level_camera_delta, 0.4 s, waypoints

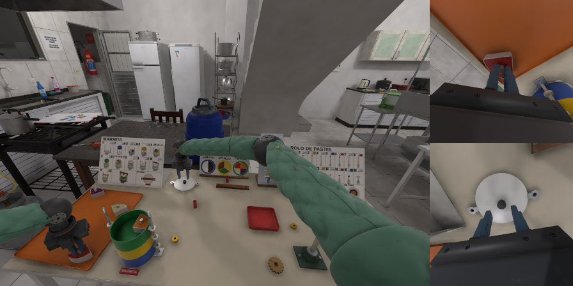R -189 645 796, 0 100 0, 100 0 -9, 42. L -521 653 367, 0 100 -1, 85 0 52, 12. Base. Camera 706, 0 46 89, 100 -1 0

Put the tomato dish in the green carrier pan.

R500500500 L506422501500440500488
